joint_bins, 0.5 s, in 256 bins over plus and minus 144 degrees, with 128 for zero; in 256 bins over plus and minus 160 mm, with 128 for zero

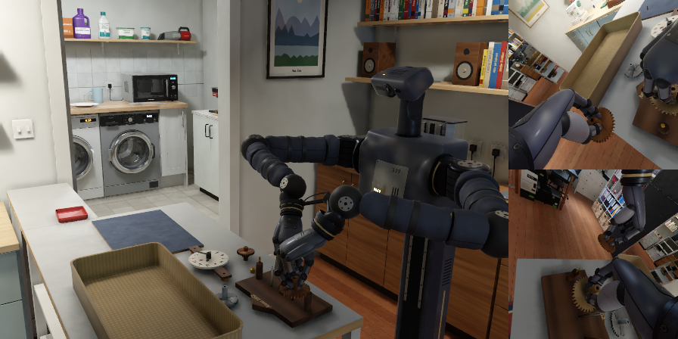R joints 94 27 -100 108 63 -48 45, 509 40 108, 4 6 -100, 67 74 7, 6, tips 15 35 124, 24 55 125, 5 58 125, -11 43 56, -22 42 51. L joints 85 46 -78 96 75 -63 19, 606 161 154, 0 0 -100, -85 53 0, 6, tips 15 -34 124, 24 -55 126, 6 -56 125, -10 -43 56, -22 -42 51. Torso joints 640. Base. Camera 1219 914 666, -54 -81 -25, -83 55 1

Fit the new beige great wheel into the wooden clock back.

128 128 128 128 127 128 128 0 128 128 128 128 128 128 128 128 128 128 128 128 128 128 128 128 128 128 128 128 128 128 0 128 128 128 128 128 128 128 128 128 128 128 128 128 128 128 128 128 128 128
